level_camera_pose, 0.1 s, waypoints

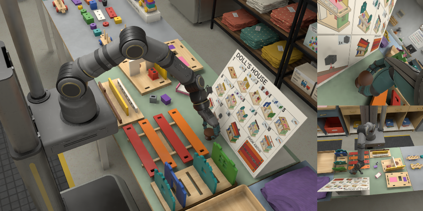R 207 1066 936, 0 100 1, 57 0 -82, 40, tips 13 11 104, 20 63 106, 5 64 106. Base. Camera 1103, 0 70 71, 100 0 0
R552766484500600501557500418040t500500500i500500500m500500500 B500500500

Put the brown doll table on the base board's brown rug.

R547759492500600500557500418026t501509499i499496499m500495499
